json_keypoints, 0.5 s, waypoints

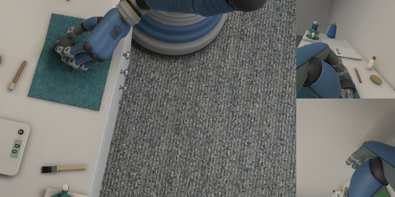R 579 -96 221, 68 73 10, 70 -59 -40, 154, tips 26 -17 196, 37 167 199, 7 168 200, -22 168 194. L 749 279 63, 63 -50 -60, -69 -71 -14, 27, tips 27 -46 198, 37 -100 200, 7 -99 199, -22 -96 193. Camera 990 933 1509, -24 -23 -94, -83 56 7
{"right": {"points": [497.9, -183.4, 208.5, 518.2, -44.4, 255.4, 639.8, -147.3, 186.2], "thumb": [26.3, -17.3, 196.4], "index": [37.1, 167.0, 198.5], "middle": [7.0, 167.8, 199.6], "ring": [-22.1, 168.4, 193.7]}, "left": {"points": [674.3, 338.4, 135.1, 732.9, 262.0, 59.8, 765.8, 295.4, 66.3], "thumb": [26.6, -46.4, 197.9], "index": [37.0, -100.3, 200.0], "middle": [7.3, -98.9, 199.0], "ring": [-21.9, -96.4, 193.4]}}

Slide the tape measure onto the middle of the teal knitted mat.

{"right": {"points": [497.9, -183.5, 207.9, 518.3, -44.6, 255.0, 639.8, -147.5, 185.7]}, "left": {"points": [665.7, 380.0, 132.7, 729.5, 308.9, 58.3, 752.3, 332.2, 62.9], "thumb": [27.7, -58.6, 195.1], "index": [36.8, -93.4, 197.7], "middle": [7.4, -97.9, 198.4], "ring": [-21.8, -95.5, 193.3]}}
